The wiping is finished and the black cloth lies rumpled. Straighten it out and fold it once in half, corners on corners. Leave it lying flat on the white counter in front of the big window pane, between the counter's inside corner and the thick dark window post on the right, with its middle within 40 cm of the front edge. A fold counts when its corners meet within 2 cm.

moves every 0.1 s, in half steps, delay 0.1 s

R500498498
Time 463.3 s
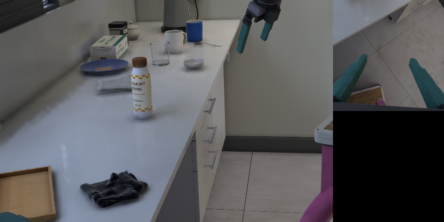C519 R554577609483584551579480559080e607440550

hold
R498500496498502502500
R494502490496508506500
R488504486494512508500
R480508480490516512500
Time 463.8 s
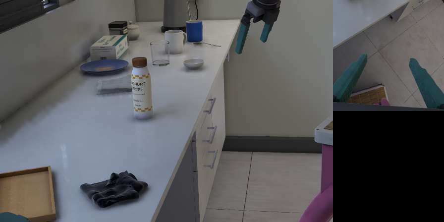C519 R553578608483585550581484556080e607440550

R474510474486522516500
R471512468484528518500
R467514463480532520500e478506500
R459516457476536522500
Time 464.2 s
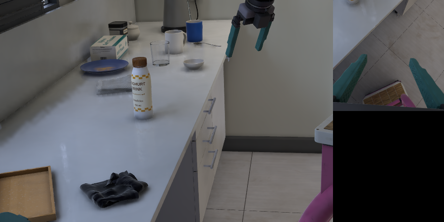C519 R547581602481588544591500541080e604441551

R453518449474542524500
R449518443472546526500
R441518439468552527500e466510499
R435518431464556527500e462512495
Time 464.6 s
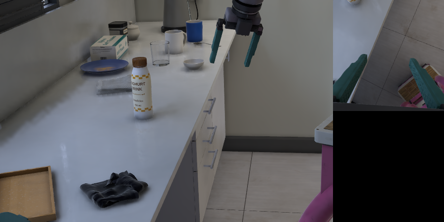C519 R536585591476592532597523506080e598442552

R431516425462560527500
R427514421460564527500
R421514417456568527500
R417512413452572527500
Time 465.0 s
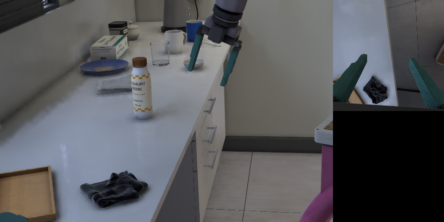C519 R520589575468593517580536453080e589445551

R415510409448574525500
R413506405446578523500
R413504405444580523500
R415502405440582521500
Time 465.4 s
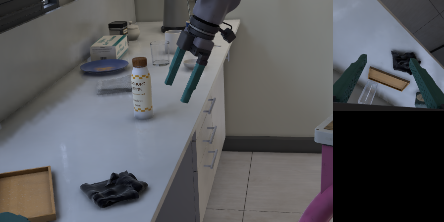C519 R500591555456590503532518407080e579450548

R417502407438584517500
R417500409436584515500e454528475
R421500409434584515500e454528471
R427502415432586513500e456530469
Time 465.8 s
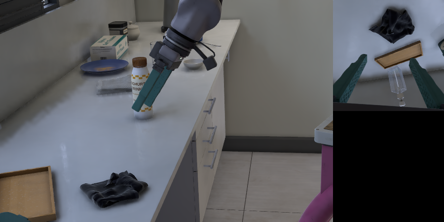C519 R481592535443582494469472409080e569456543

R435502421432586511500e459530467
R443504431434586509500e463530463
R451508443434586509500e465530461
R459510457436586509500e467530459
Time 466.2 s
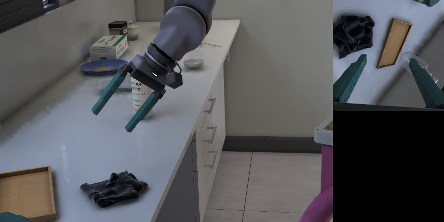C519 R466593519433574495430435470080e560462535

R468512471440586509500e473528460
R478514484444584509500e477526460
R486516496448582511500e481524458
R494516506452580511500e483524458
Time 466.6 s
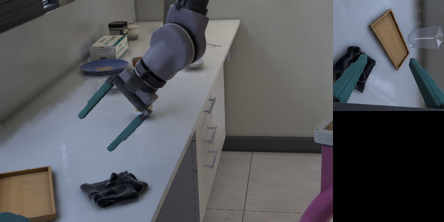C519 R460597513429570509441434546080e553469526

R502516512456578513500e487522460
R510516516460576515500e489520460
R514516518464574515500e491520460
R520516516466570517500e493520460
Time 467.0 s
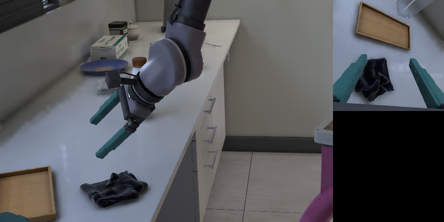C519 R460601516432568528488453587080e550473518

R524516516472566518500e495518464
R526512514476560518500e497516466
R528512514478556518500e499514468
R528512512480552516500e498514470
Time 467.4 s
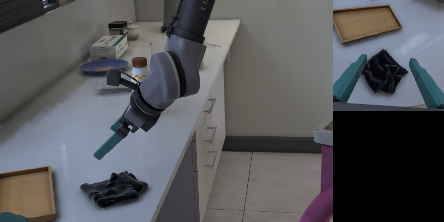C519 R465605520440567544538474589080e548477510

R528510508484546516500
R528508508486540514500
R526508506488536512500
R522506504492530512500
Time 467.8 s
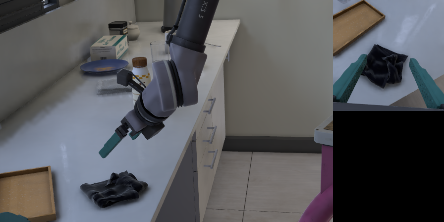C519 R471607522450567555568491573080e548480504

R520504502494524510500
R516500504494520506500
R510500500496514504500
R506500500498508504500
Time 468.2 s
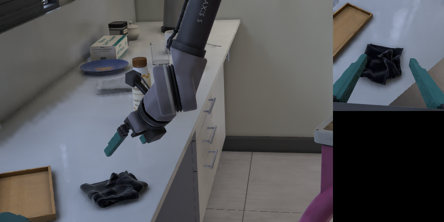C519 R474608523456567560580499560080e548481501

hold
hold
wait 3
R504496500
hold
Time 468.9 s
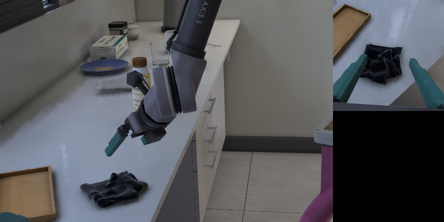C519 R475609522456567560581500559080e548482500

hold
R502496500
hold
R502500500500500500484
R492516502
R480538506500502500460
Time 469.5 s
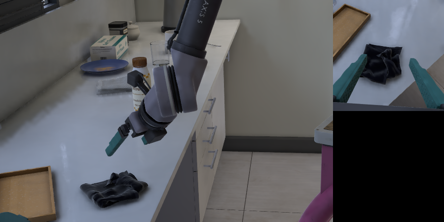C519 R475609522456567560581500559080e548482500

R470560510498506502460
R464572511498506502472
R468572511498504502500
R476564508498504502500e466564501
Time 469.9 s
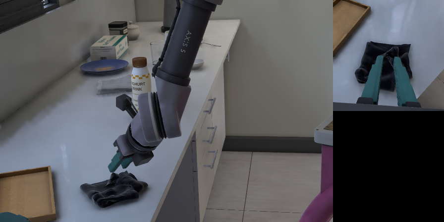C519 R467623525458567562583501555020e541494499

R490548506
R504530508
R514512508
R520504510
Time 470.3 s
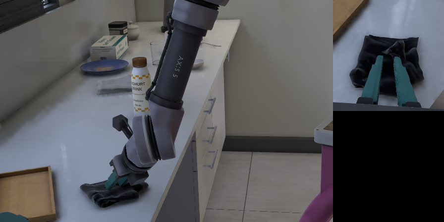C519 R466633526459567562584502554020e536504499

R520502510
R518502510
R512506506
R506510502
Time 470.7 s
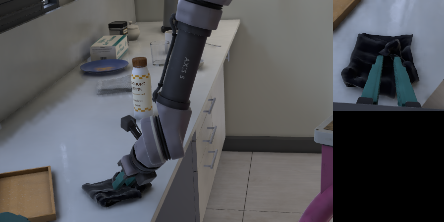C519 R469634529458567561584502554020e536503498

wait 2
R504504502
hold
R504504504
R506504520500506500500
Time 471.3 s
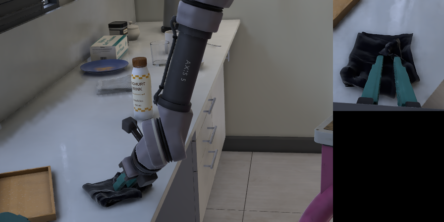C519 R469635529458567562584502554020e536504498

R509504540500516500500
R511504562498522498500
R511502578498526498500
R513502584498530500500
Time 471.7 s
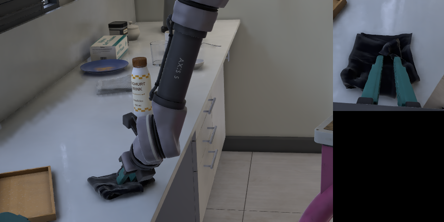C519 R471635538466567566590502544020e535505501

R515502582500530500500e481510550
R515502582500530500500
R515502582498530500500
R517502582498528500500
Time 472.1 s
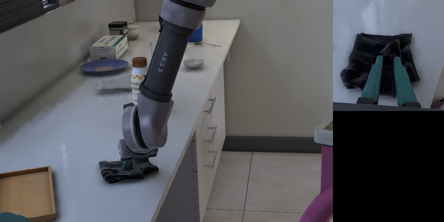C519 R474635556481567572597502523020e531506511

R517502582500526500500
R517502582500524500500
R517502582500524500500
R517502582500526500500
